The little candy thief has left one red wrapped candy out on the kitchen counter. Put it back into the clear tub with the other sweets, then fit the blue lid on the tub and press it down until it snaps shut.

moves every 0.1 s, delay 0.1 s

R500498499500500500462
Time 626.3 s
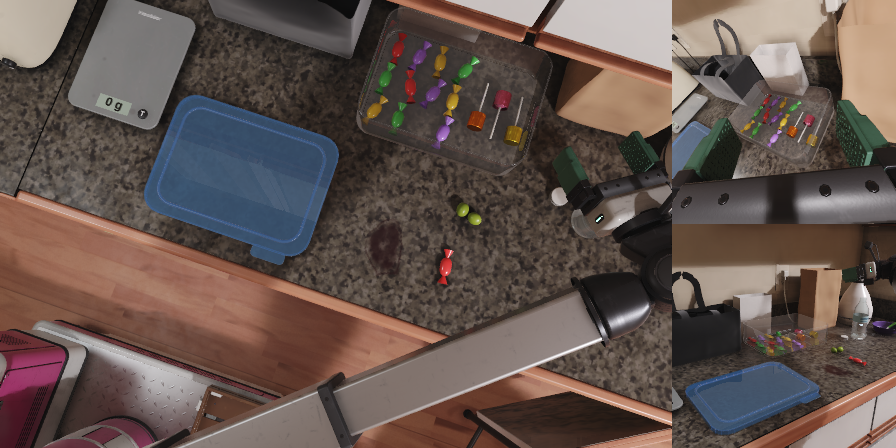C580 R583694312467526591594521528094e578687257

R497502496499501500500
R493508492498503499500
R484518484497506497500
R476529476495509495500
R468537470493512494500
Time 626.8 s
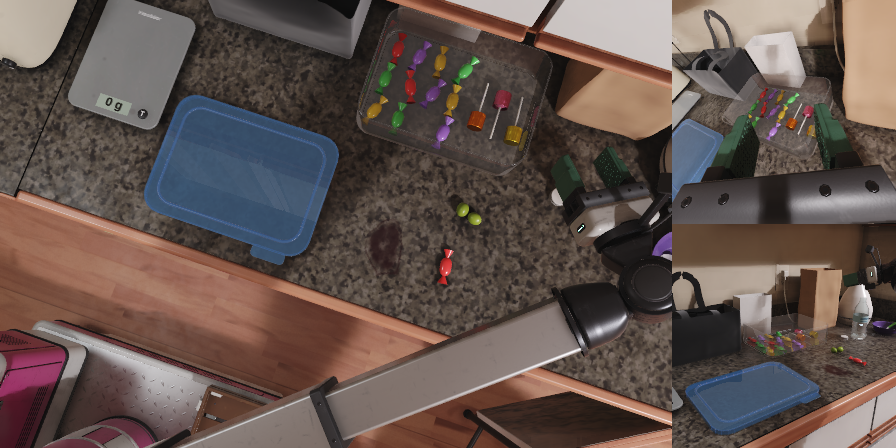C580 R579700308474530592596519521056e572689254

R464542467492514494500
R462544465491514493500
R462545463491513492500
R463545463490513491500
R463545464490513492500
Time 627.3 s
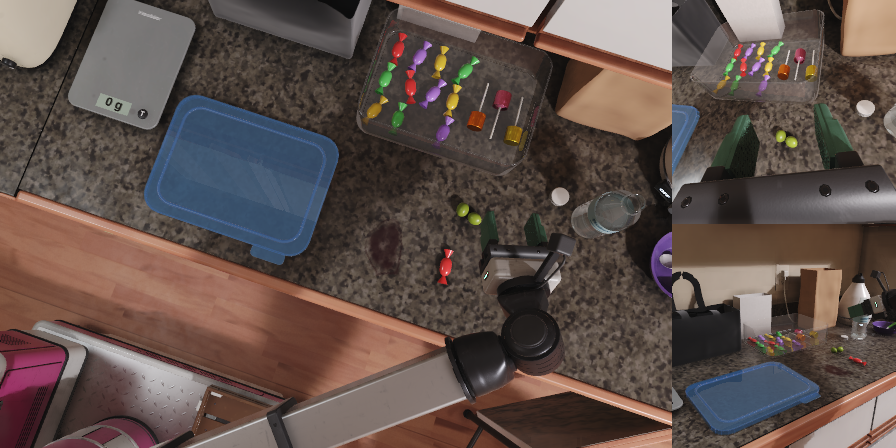C580 R560723289501545589600507495056e541704238

R466544468491510494500
R472543473493507497500
R482536482494503500500
R490527490496501502500
R496515496498500503500
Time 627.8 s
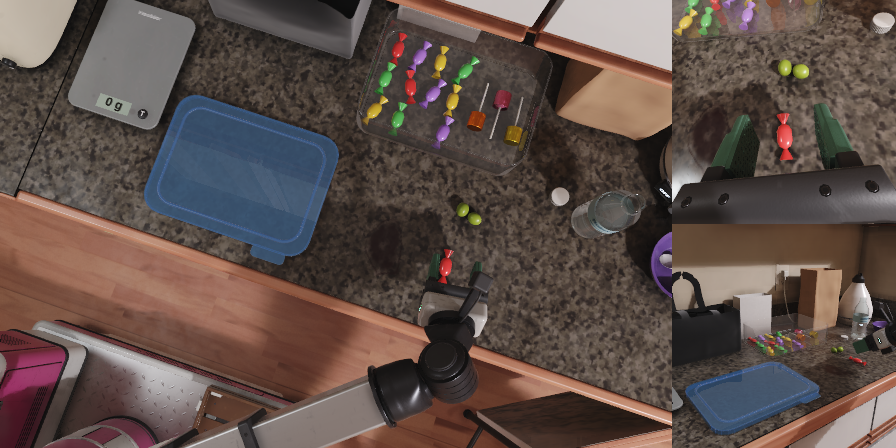C580 R546745276516556581598498482056e516721227

R499506498
hold
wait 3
R500498499
R500497498
hold
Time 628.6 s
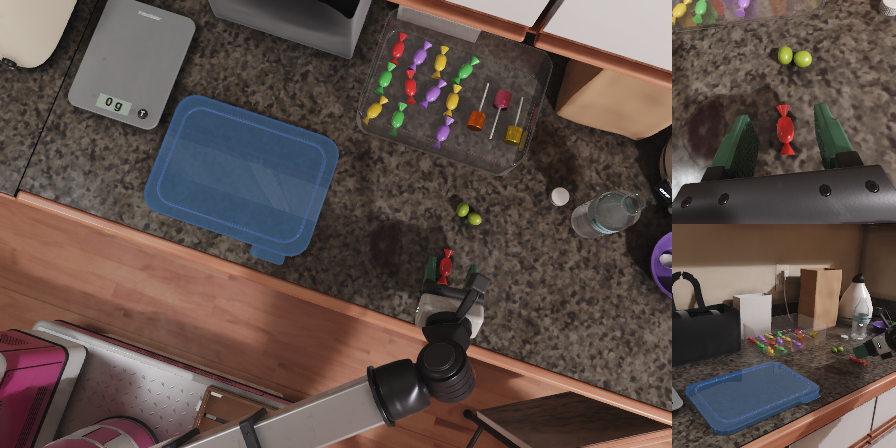C580 R545748276515557581598500482056e516724226

hold
hold
R499502502
R499506505500500499500
R500508507
R500508507
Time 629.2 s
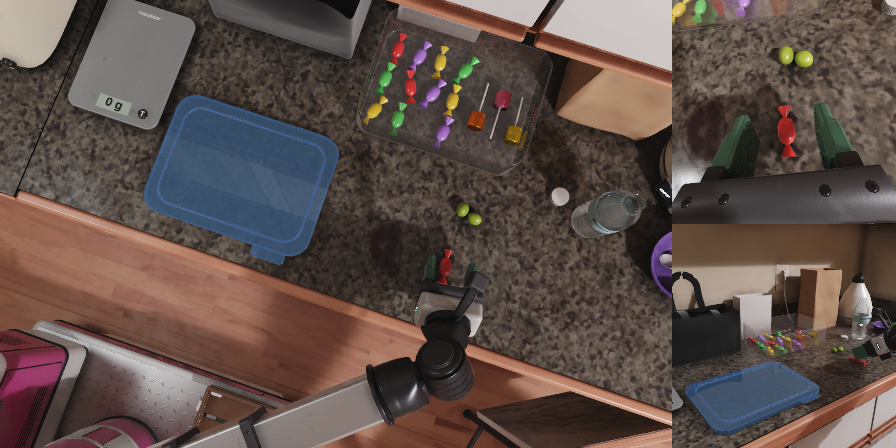C580 R545749277515557580598500482056e516725227

R500507507
R501505505
R501503502
hold
hold
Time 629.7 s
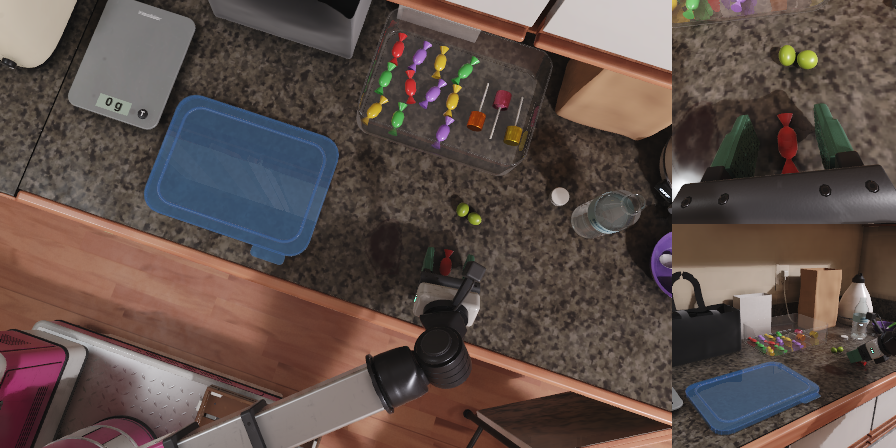C580 R545753280515557580598499482056e516728230

R500498499500500500460
R500498499500500500460
R500499499500500500460
R500499499
R500498499501500500484
hold
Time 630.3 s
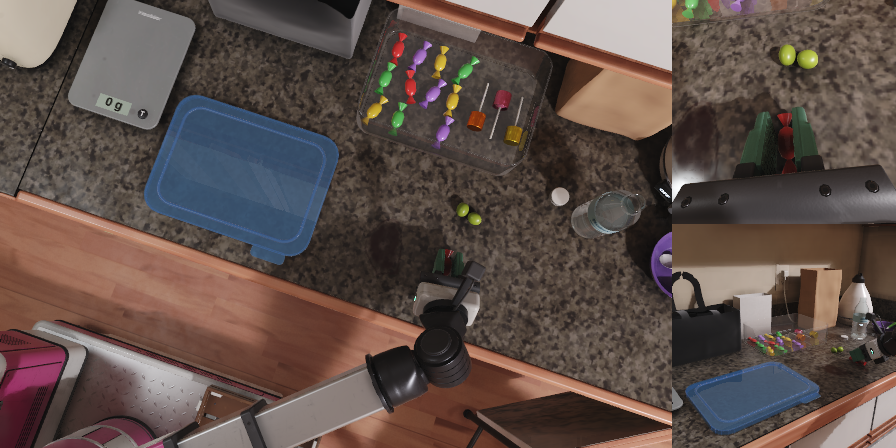C580 R545754280515557580598499482019e516729231

hold
R500499499
hold
hold
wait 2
R500490500500500499500
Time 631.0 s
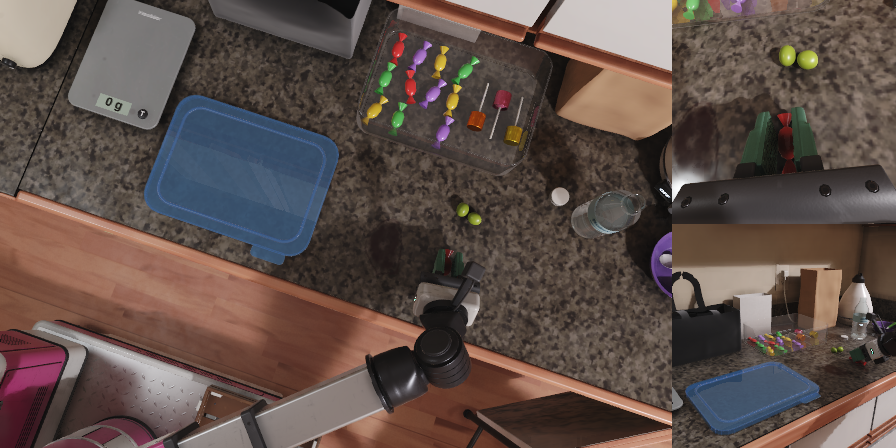C580 R545754280515557581598500482018e516729230

R501480504
R503469514500500498500
R505462526499501498500
R508466543498502499500
R510473556497503501500
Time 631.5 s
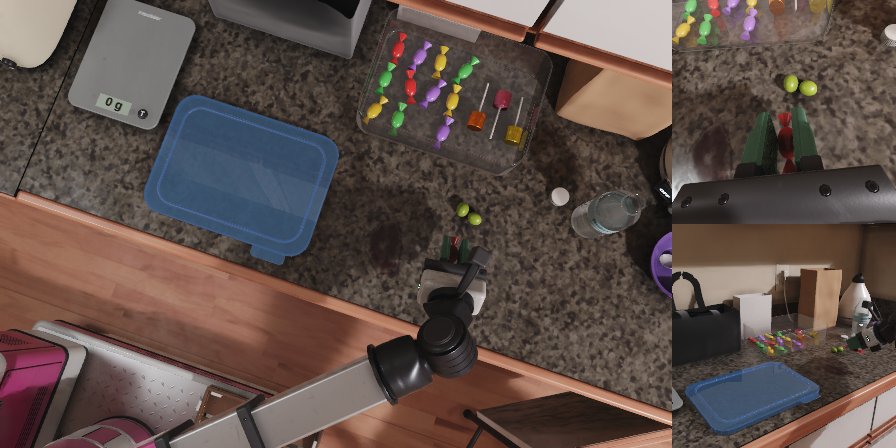C580 R546742286517557580598497481018e516719236

R511479562496503502500
R512480563496503502500
R512481563496504502500
R512483562496504502500
R511487561497504501500
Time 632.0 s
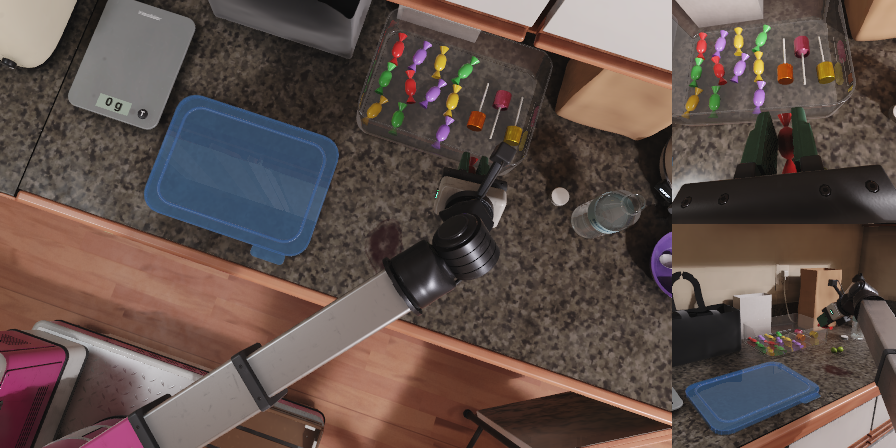C580 R552731319520564574597498475018e522705269

R511492560497504501500
R509499556497503502500
R509504550498501502500
R507505536499501501500
R504504523499501501500
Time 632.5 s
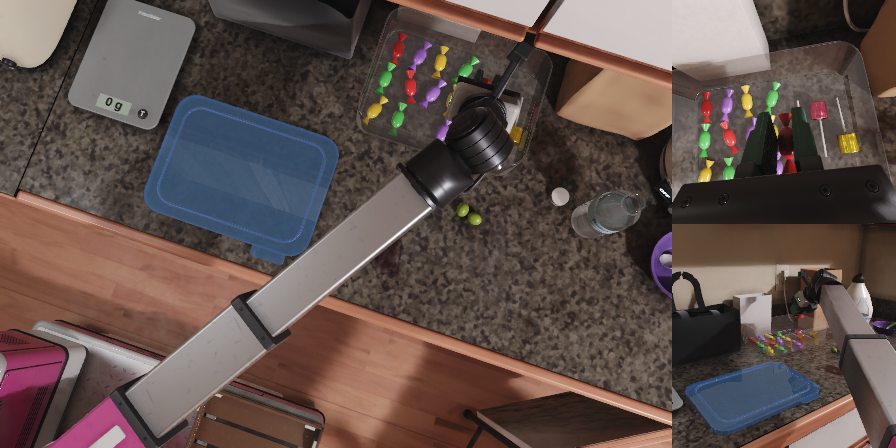C580 R557729350522569569595499470018e528701300

R501501510
hold
hold
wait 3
R501498498
hold
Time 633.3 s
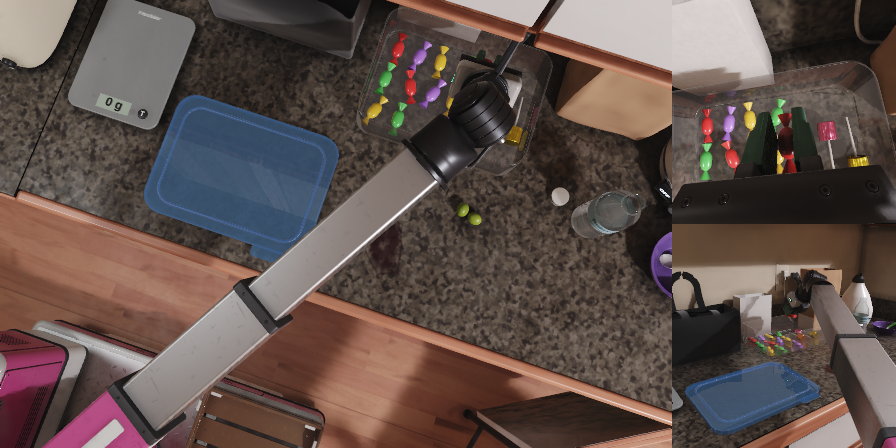C580 R558731356522570568595500469018e529701307

hold
hold
R500504500
R501512501
R501520502
R502525502
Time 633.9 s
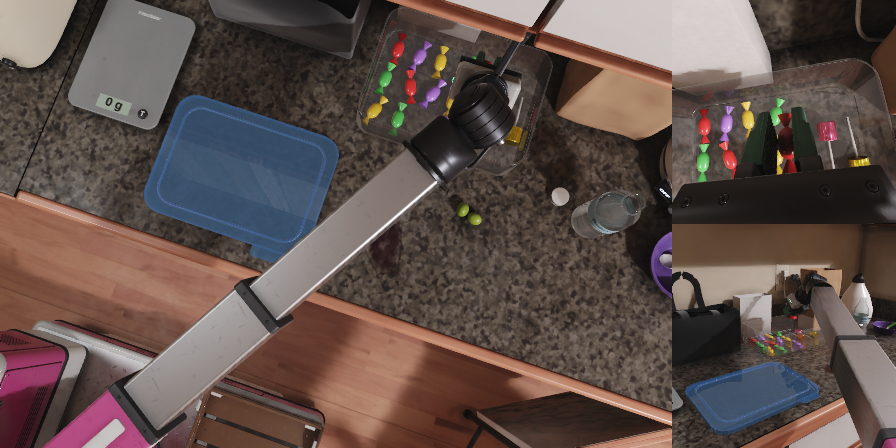C580 R558734357522570568595500469018e529704307

R502528503
R501527503
R501521502
R501515501500500500514
R500507500500500500511
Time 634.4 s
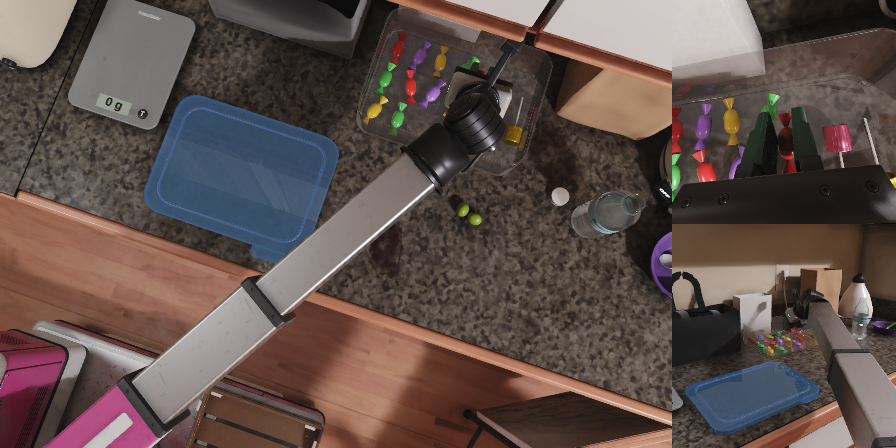C580 R559748359522570568595500469018e530717309

hold
R500499499
hold
hold
hold
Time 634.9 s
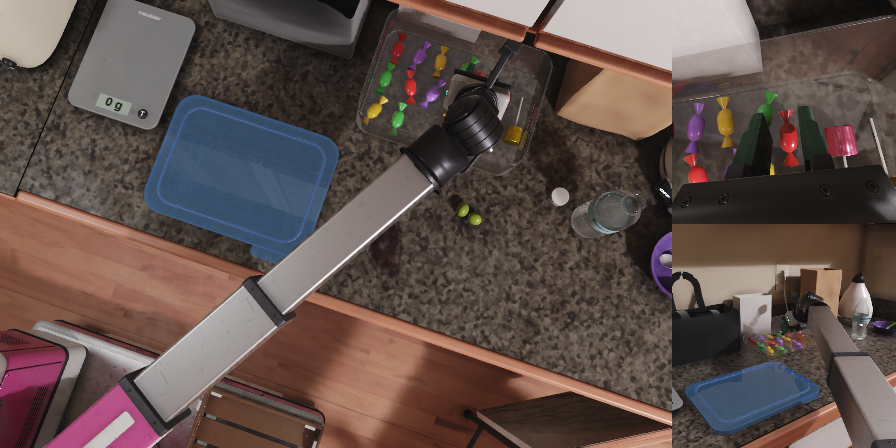C580 R559750359522570568595500469029e530719309

hold
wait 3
R499490498501500500500
R498481495502500499500
R497466490502500497500
R495454486503501496540
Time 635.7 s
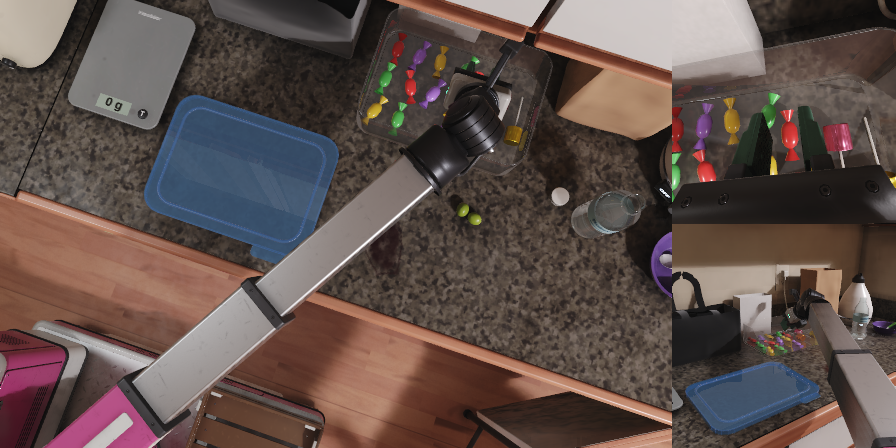C580 R558745358523568569595499469029e529716308

R488449479504501496540
R478453471504501496540
R464473464503500498526
R453494461
R448506460502500500500
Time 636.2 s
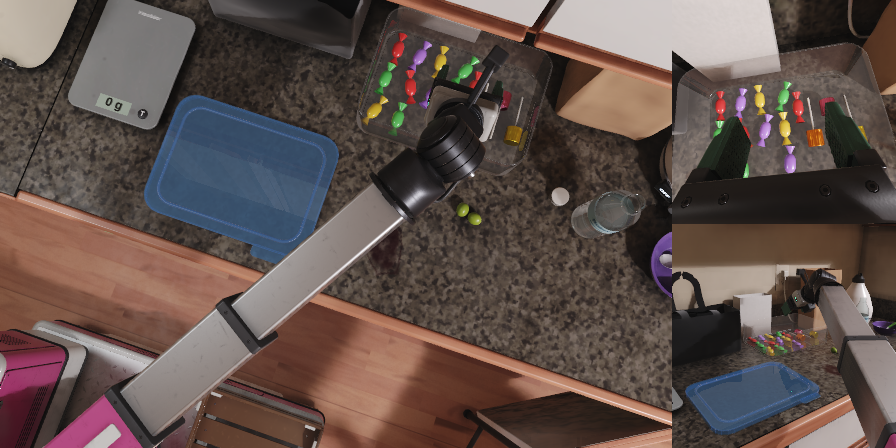C580 R547725344527563573595496468085e518700295

R447509459
R448509459
R448509459501499500500
R448509459
R448509459501500501500
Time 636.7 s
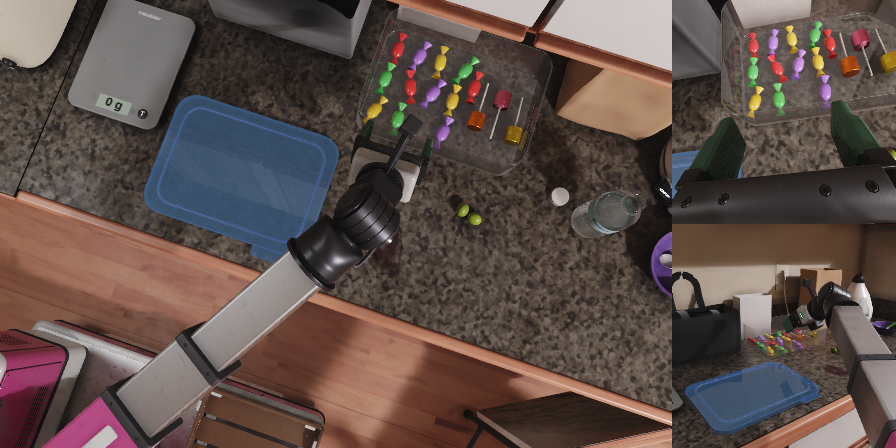C580 R519731322527561574595496469085e491706272

R448508460502500501500
R448508460
R448508459501499500500
R448509459501499500500
R449510460
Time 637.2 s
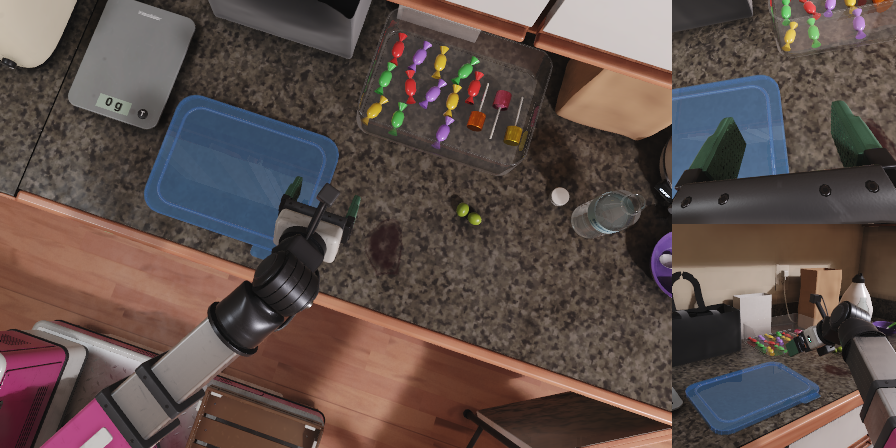C580 R491736300526560576595497469085e463712250

R452512462501500500500
R461518469500500501500
R471524476499500502500
R482524485499500503500
R490518491499499503500
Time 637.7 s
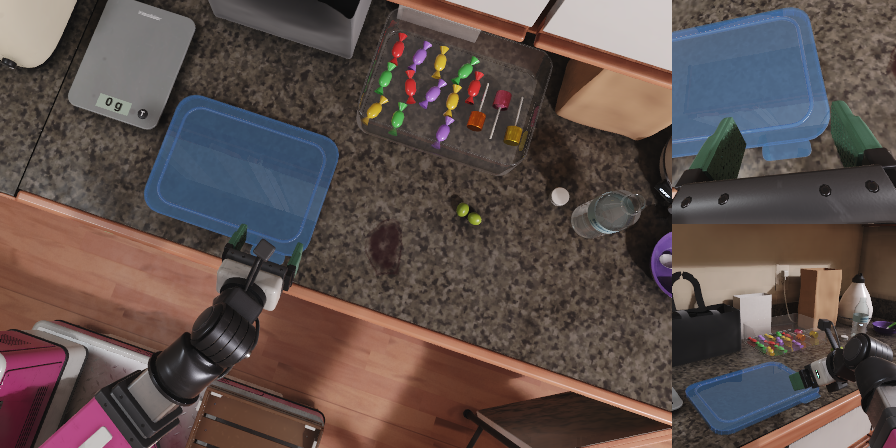C580 R471746284526560576595499469085e441722232

R496509496
R499502498499500500500
hold
hold
R501504499
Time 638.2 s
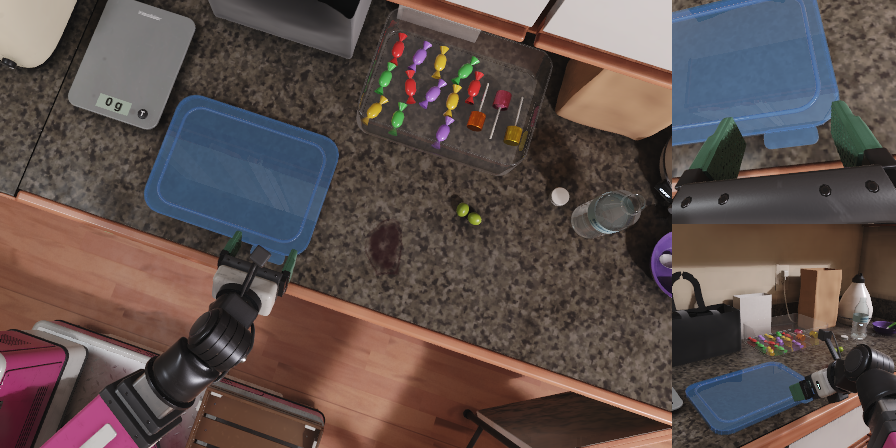C580 R469749283524561575595500469085e439725230

R502509500
R503509502
R503505504
R502502503
R501500500499500501500
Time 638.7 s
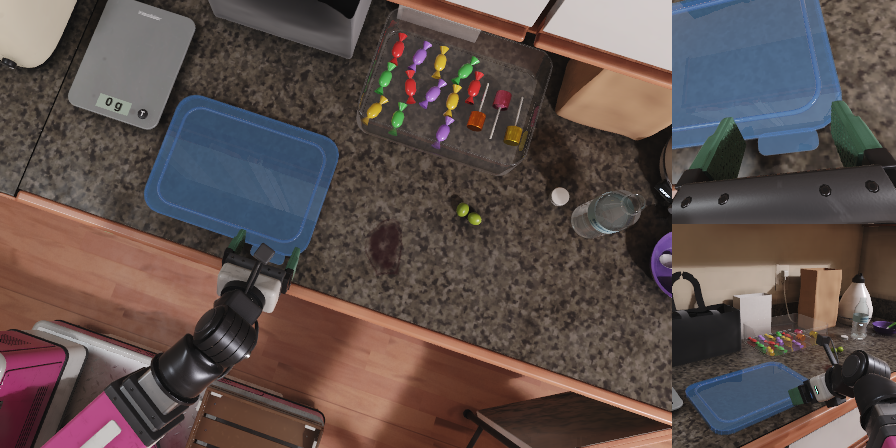C580 R470753284524561575595500469085e440728231

R500500499499500500460
R500499500500500500460
R500499499500500500460
R500499499500500500460
R500499499500500500490
R500499499500500500490
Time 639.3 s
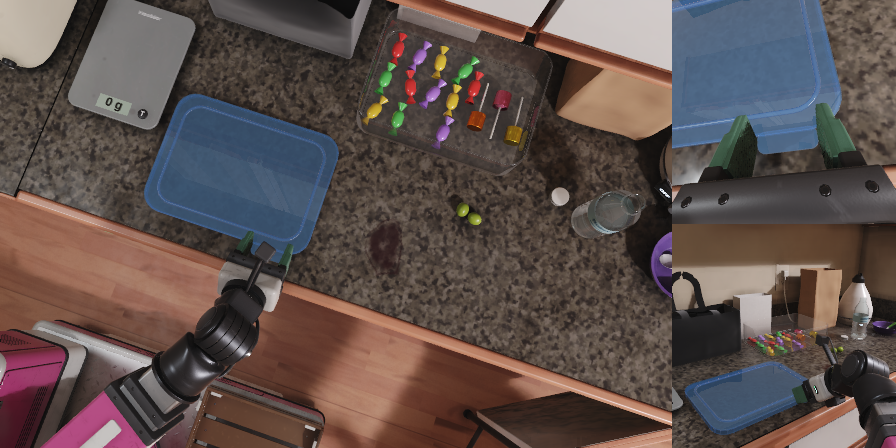C580 R470753284524562575595500469059e440729232

R500499499500500500490
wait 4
R501492499
R502483498
R503469498
R504458498
R504454498
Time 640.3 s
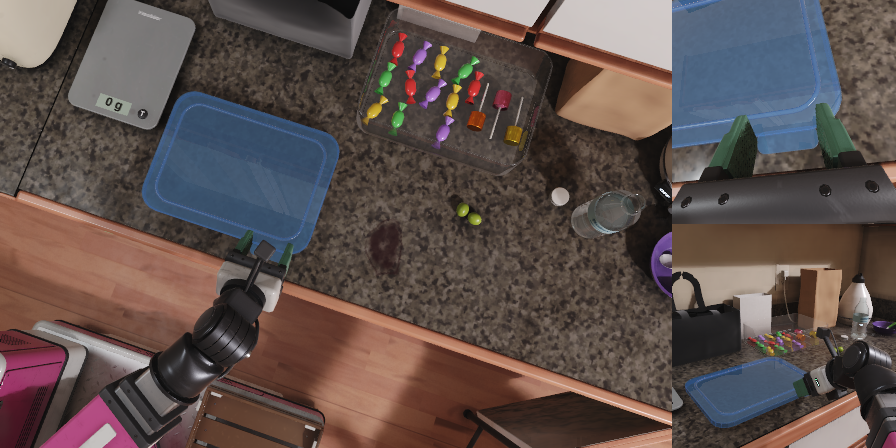C580 R470747284524562574595500470059e441723232

R504456498
R503465498
R503477498
R501489498
R501496499
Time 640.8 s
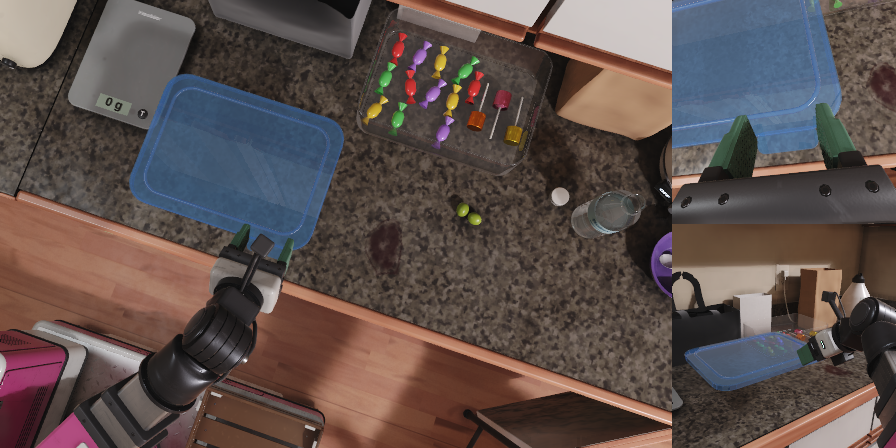C580 R472728283524562574595500469059e443707232

R500498499
R500498499501500500500
R501498499
R506498500
R513498501
R524498503
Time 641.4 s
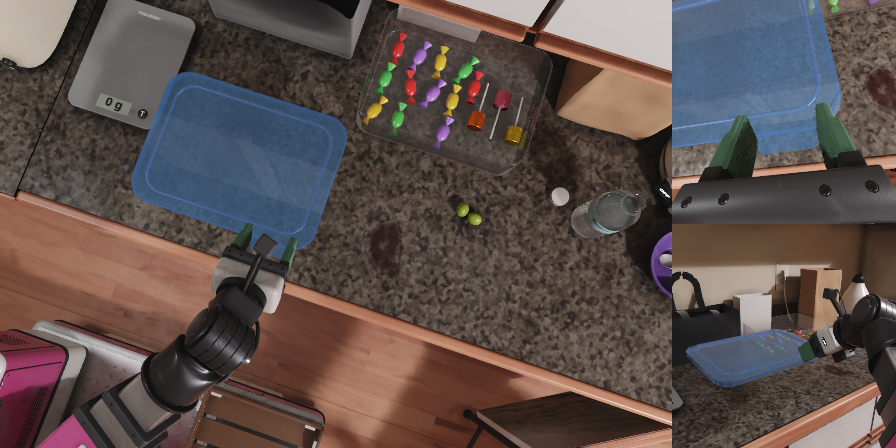C580 R474727284524562575595500469059e444706232

R535498504
R545497506
R551496507
R554496507
R554497507
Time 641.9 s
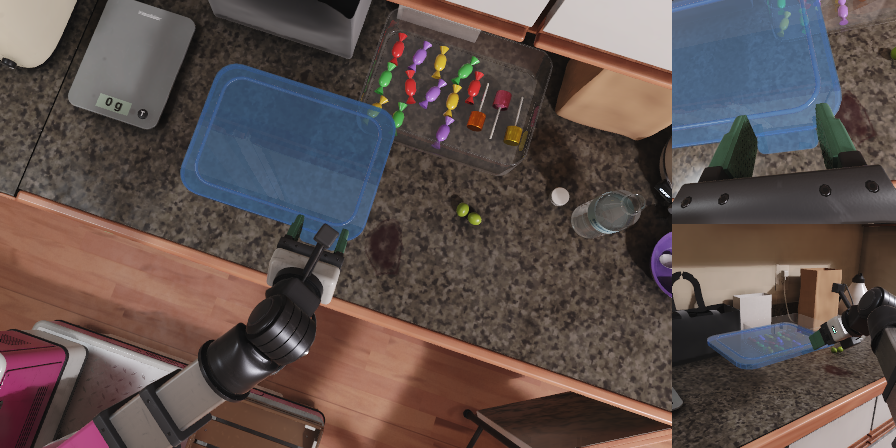C580 R495726287524562575595500470059e463705236

R554497507
R554496507501501500500
R554496507
R553496507
R553497508
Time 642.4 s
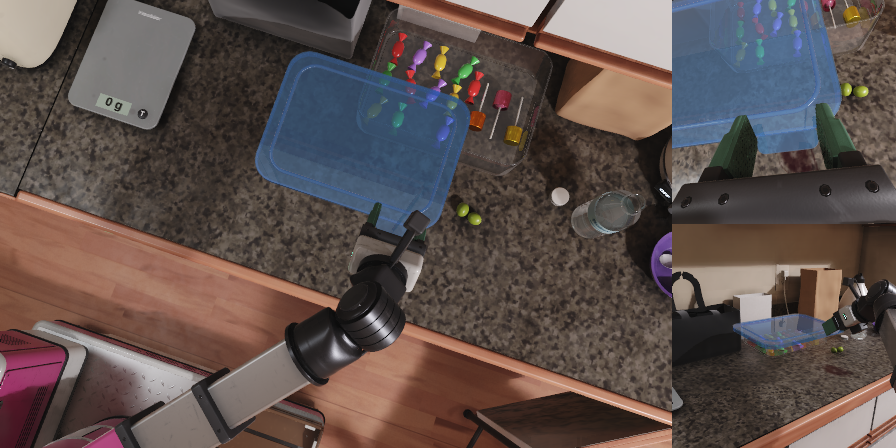C580 R524726292524561575595501469059e490703242

R552497509
R549499515
R544501521
R538504527
R531505531
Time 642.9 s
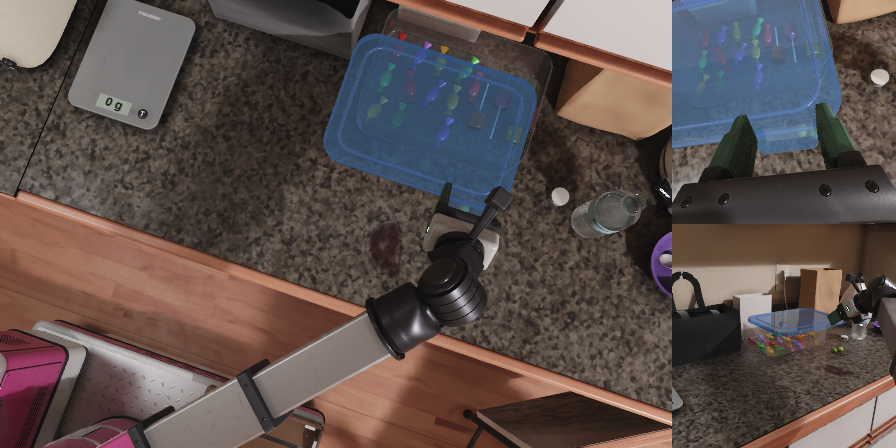C580 R550726301524561575595501469059e516702251

R523507534
R516507532
R510505524
R506502515
R502500507
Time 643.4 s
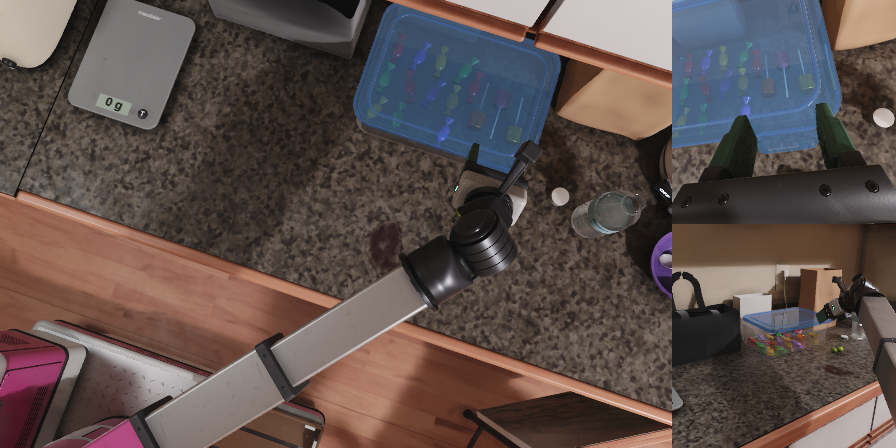C580 R559730317524561575595500469059e527705267

hold
hold
hold
R501500498
R501502498502500501500
R501503498503500501500
